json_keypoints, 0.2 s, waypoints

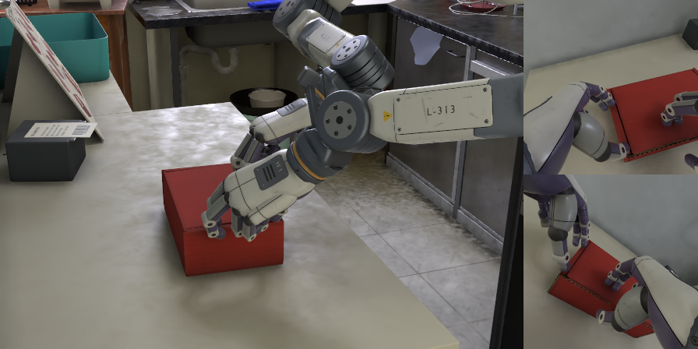R 458 76 860, 24 2 -97, 97 -3 24, 39, tips 15 19 124, 24 75 126, 6 73 125, -10 40 66, -21 39 60. L 512 170 858, -1 -51 -86, -100 -4 4, 64, tips 17 -6 124, 25 -86 125, 6 -85 125, -9 -40 65, -21 -39 59. Base. Camera 733 1047 1311, -24 -89 -39, -96 27 0
{"right": {"points": [429.7, 74.4, 976.2, 429.4, 77.3, 852.6, 487.0, 75.6, 866.7], "thumb": [15.3, 19.2, 124.4], "index": [24.0, 74.5, 125.7], "middle": [5.9, 72.7, 125.1], "ring": [-9.8, 39.9, 65.8], "little": [-21.0, 39.2, 59.7]}, "left": {"points": [512.8, 230.7, 961.7, 469.8, 167.9, 860.0, 553.8, 171.4, 857.0], "thumb": [17.1, -6.3, 124.0], "index": [24.7, -85.6, 125.0], "middle": [6.2, -85.4, 124.9], "ring": [-9.5, -40.0, 64.9], "little": [-20.9, -39.3, 58.7]}, "base": [0.0, 0.0, 0.000]}

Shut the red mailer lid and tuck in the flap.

{"right": {"points": [433.5, 76.2, 965.4, 430.0, 76.1, 842.0, 486.9, 74.6, 854.1], "thumb": [14.9, 19.2, 124.4], "index": [24.0, 74.4, 125.7], "middle": [5.7, 70.6, 124.7], "ring": [-9.9, 40.0, 65.6], "little": [-20.8, 39.1, 59.7]}, "left": {"points": [511.4, 228.3, 950.9, 468.7, 166.3, 848.8, 550.6, 170.0, 845.3], "thumb": [15.2, -8.4, 124.3], "index": [23.7, -85.6, 125.3], "middle": [6.1, -85.6, 125.0], "little": [-20.6, -39.3, 58.8]}}
